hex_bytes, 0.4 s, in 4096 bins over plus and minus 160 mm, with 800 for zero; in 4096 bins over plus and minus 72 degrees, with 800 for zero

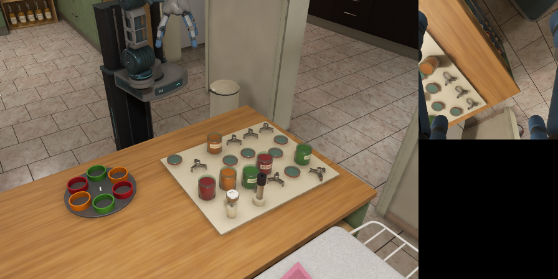R -119 462 1317, 0 100 0, 71 0 71, 160, tips 0 -93 158, 93 0 158, 0 93 158, -93 0 158. Base. Camera 847, 0 58 81, 100 0 0

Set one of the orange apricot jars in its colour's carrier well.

7FB7FC7FE800800800000800800800800800800800800800800800800D957B7756
